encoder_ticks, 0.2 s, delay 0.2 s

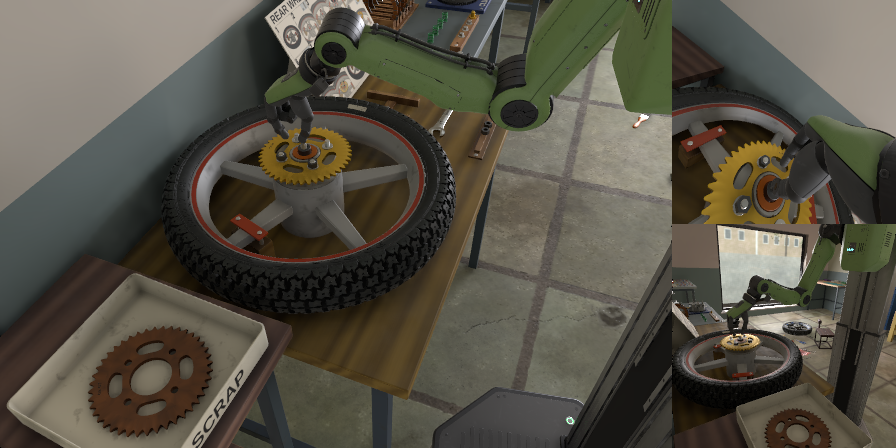R joints 16 10 96 -76 11, 565 -247 205, -2 -5 -100, 98 -21 -1, 9, tips 15 29 124, 16 64 125, 6 43 73, -10 40 65. Torso joints 896. Base. Camera 287 535 777, 19 -69 -70, -98 -21 -6
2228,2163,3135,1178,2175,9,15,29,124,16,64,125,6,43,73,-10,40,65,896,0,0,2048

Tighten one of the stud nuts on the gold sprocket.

2259,2150,3074,1219,2148,12,15,27,124,16,66,125,6,43,74,-10,40,66,896,0,0,2048
